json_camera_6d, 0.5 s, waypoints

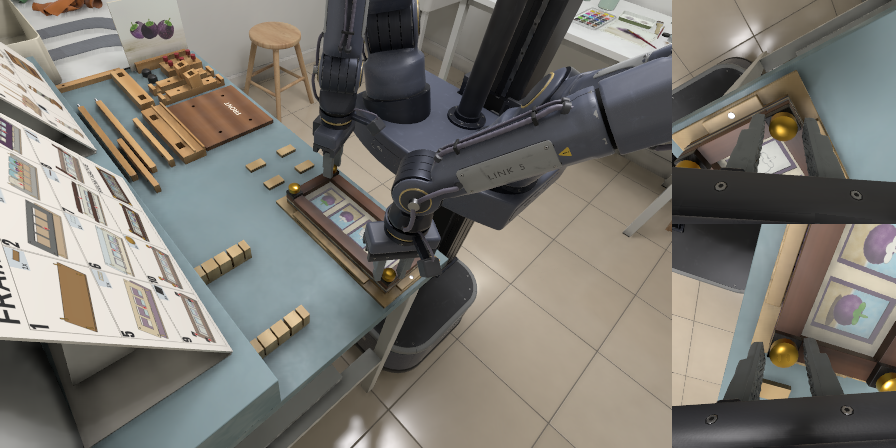R -8 -129 858, -7 64 77, -41 68 -61, 34. L 96 86 687, -8 64 77, -98 7 -16, 33. Base. Camera 634, 7 -64 -77
{"right": {"position": [-0.008, -0.129, 0.858], "rotation": [0.908, 0.360, -0.215, -0.414, 0.680, -0.606], "gripper": 0.034}, "left": {"position": [0.096, 0.086, 0.687], "rotation": [0.158, 0.768, -0.620, -0.984, 0.071, -0.163], "gripper": 0.033}, "base": [0.000, 0.000, 0.000]}

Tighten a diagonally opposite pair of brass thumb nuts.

{"right": {"position": [-0.009, -0.130, 0.858], "rotation": [0.776, -0.447, 0.444, 0.626, 0.626, -0.465], "gripper": 0.034}, "left": {"position": [0.096, 0.086, 0.687], "rotation": [0.952, 0.275, -0.131, -0.295, 0.723, -0.625], "gripper": 0.033}, "base": [0.000, 0.000, 0.000]}
